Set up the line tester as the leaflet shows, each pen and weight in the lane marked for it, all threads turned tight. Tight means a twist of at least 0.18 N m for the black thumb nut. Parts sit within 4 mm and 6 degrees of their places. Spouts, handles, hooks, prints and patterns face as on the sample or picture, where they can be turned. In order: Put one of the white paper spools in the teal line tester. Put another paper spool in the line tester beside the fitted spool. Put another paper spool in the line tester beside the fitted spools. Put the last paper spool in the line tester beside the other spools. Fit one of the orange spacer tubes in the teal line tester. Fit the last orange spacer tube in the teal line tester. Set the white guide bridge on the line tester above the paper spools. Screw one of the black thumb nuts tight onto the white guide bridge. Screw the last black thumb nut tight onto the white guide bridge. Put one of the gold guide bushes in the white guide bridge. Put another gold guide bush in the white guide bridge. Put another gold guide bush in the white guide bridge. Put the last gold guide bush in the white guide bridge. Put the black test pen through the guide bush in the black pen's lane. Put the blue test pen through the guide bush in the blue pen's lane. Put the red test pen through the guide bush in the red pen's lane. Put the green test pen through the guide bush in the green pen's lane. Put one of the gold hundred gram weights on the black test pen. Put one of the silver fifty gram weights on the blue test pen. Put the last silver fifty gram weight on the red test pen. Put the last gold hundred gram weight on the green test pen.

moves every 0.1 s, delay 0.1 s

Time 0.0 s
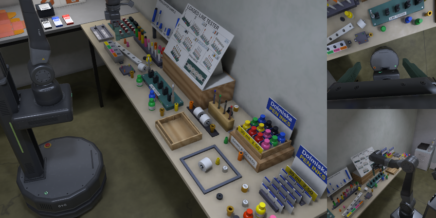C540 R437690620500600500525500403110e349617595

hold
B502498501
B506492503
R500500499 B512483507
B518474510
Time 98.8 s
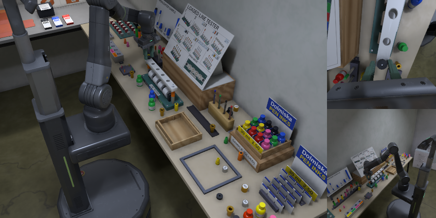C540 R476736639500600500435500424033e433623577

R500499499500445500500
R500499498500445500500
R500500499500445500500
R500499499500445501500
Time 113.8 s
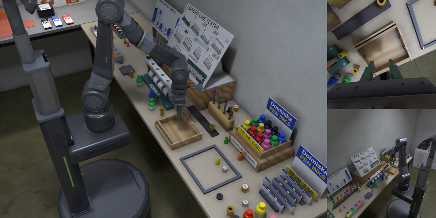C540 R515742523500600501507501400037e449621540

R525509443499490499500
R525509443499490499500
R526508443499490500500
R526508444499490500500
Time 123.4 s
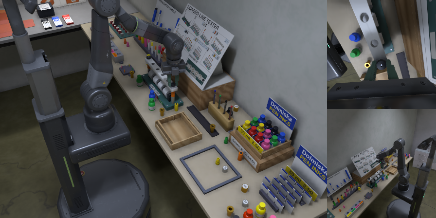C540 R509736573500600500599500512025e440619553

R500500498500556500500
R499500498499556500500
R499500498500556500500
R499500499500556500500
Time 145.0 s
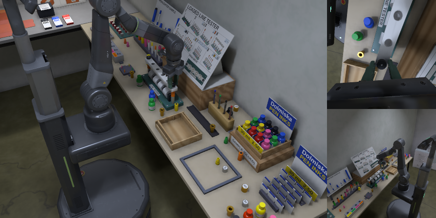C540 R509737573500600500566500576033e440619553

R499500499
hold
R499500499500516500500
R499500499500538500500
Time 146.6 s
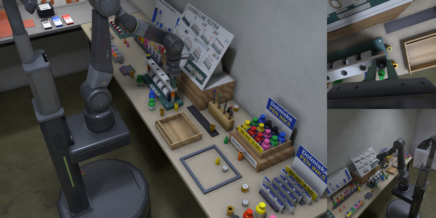C540 R508737573500600500514500401025e440619553

R500500499500555500500
R500500499500555500500
R500500499500555500500
R500500498500555500500
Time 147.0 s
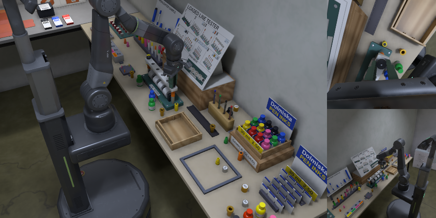C540 R508737573500600500438500421025e440619553

R500500498500556500500
R499500499499556500500
R499500499499541500500
R500500500501482500500
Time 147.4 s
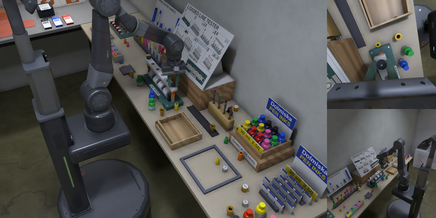C540 R509737573500600500401500488025e440619553

R500500500501469500500
hold
hold
hold
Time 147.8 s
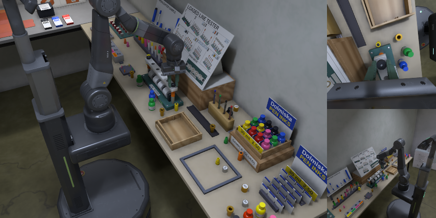C540 R509737573500600501403500475024e440619553

R500499500500498500513
hold
hold
hold
hold
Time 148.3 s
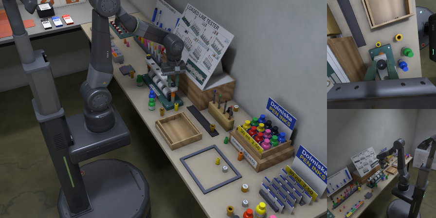C540 R509737573500600501403500474036e440619553

R499500500
R498496500
R497487501
R491481509500498500500
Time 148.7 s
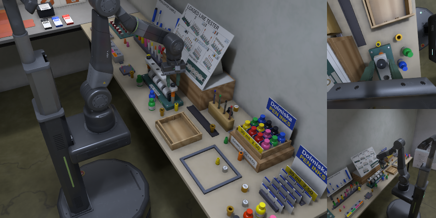C540 R508735573500600500404500473037e440619553

R480480522500494500500
R469485534500485500500
R461494542500474500500
R457501546500465500500
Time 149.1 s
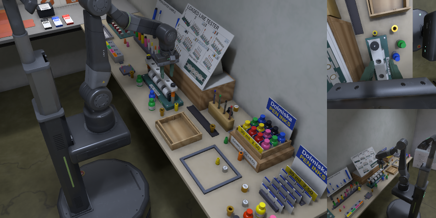C540 R501729582500600500407500463037e431617551

R456506547500459500500
R457508547500457501500
R457509547500456501500
R457510547501456501500
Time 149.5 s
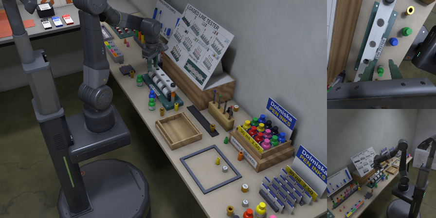C540 R483730602500600499442500419037e427617552

R457512546501456501500
R458515546501456501500
R458518546500457501500
R461523543500462500500
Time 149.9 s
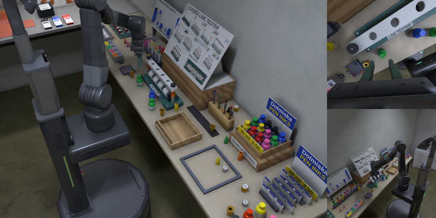C540 R462736624500600499511499401037e426618561

R466531538501472500500
R474533528501482501500
R486528516501491501500
R495519506
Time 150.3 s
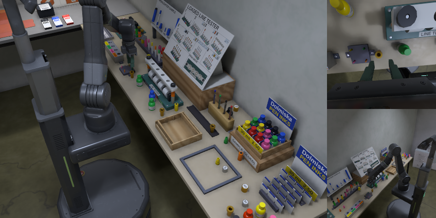C540 R449748638500600499546499411037e424623578

R499509500
hold
R500500499
hold
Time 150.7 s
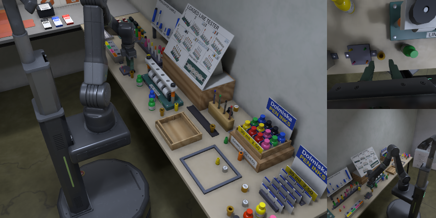C540 R449752639500600500547500411037e424624582

hold
hold
hold
R501499499
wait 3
R501506500
R503514501
R504519501500501500500
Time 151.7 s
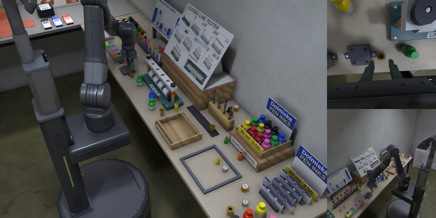C540 R449754639500600500547500411037e425625583

R503520501
R502517499500501500500
R501512499
R500506499
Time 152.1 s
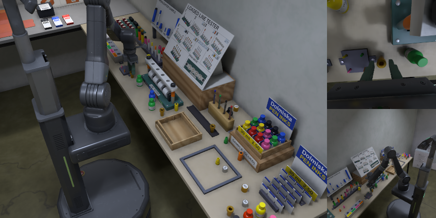C540 R450762640500600500545500411037e426628590

hold
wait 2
R500499499500500500481
hold
hold
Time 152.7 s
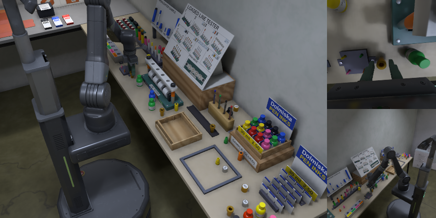C540 R450763640500600500545500411037e426629591

hold
hold
hold
R500496499
R501488499
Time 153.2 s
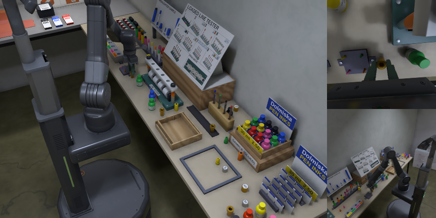C540 R450763640500600500545500411025e426629591

R502475498
R503461498
R507451496
R512446494
